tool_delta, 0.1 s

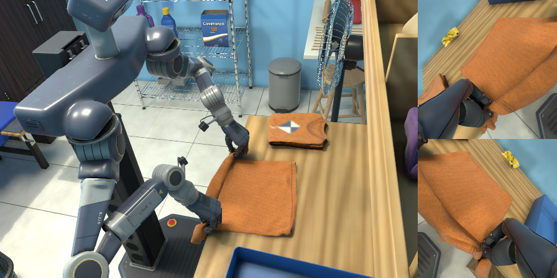R -118 892 647, -18 98 0, 98 18 -5, 0, tips 12 42 124, 22 50 125, 4 55 125, -13 47 122, -27 49 109. L -15 891 936, -15 98 10, -84 -18 51, 0, tips 13 -40 125, 22 -53 126, 3 -54 125, -13 -47 121, -28 -49 109. Base. Camera 922, -8 65 76, 99 12 0

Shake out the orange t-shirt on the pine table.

R496514500495501502500t509538478i495477488m501489495r500501500l500500500 L497485500505500499500t508460477i497525487m501510495l500500500 B500500500
